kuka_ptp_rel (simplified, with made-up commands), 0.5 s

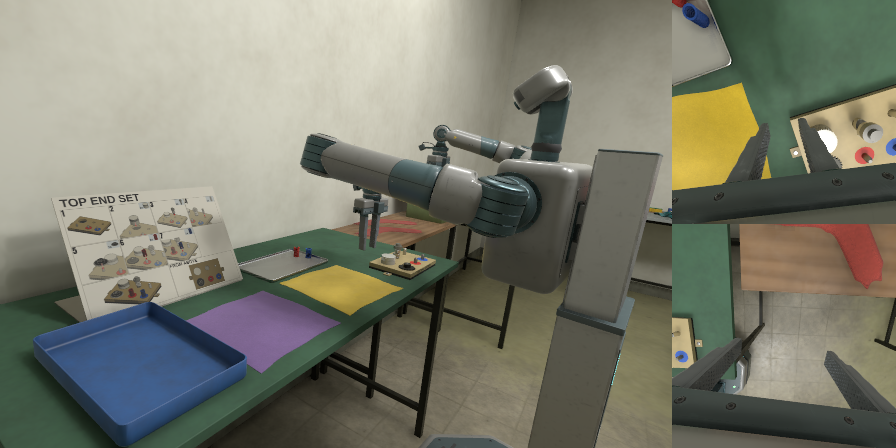R joints 114 64 -99 86 -81 103 -158, 589 -520 232, 0 0 -100, 0 -100 0, 128. L joints 100 15 -101 100 -82 80 -100, 558 -10 84, -1 0 -100, -7 -100 0, 45. Torso joints 636. Base. Camera -190 1039 448, 63 -74 -23, -74 -66 8

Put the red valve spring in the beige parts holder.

L: PTP_REL {A1 -1.74, A2 1.10, A3 -0.43, A4 -18.70, A5 1.30, A6 1.94, A7 -18.04}
